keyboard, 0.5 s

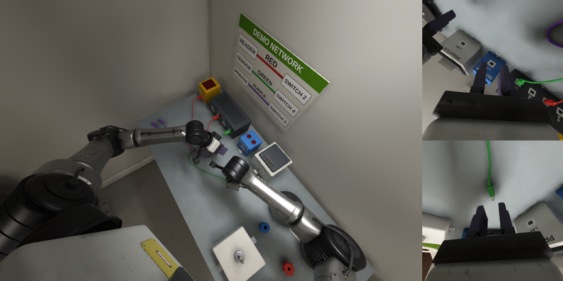R 106 704 131, 12 99 -4, 31 0 95, 25. L 49 669 268, 64 76 -10, -46 49 74, 25. Base. Head 40 65. Camera 780, 0 91 42, 100 0 0

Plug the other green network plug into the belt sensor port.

R> d19 f39 s5 q1 j1
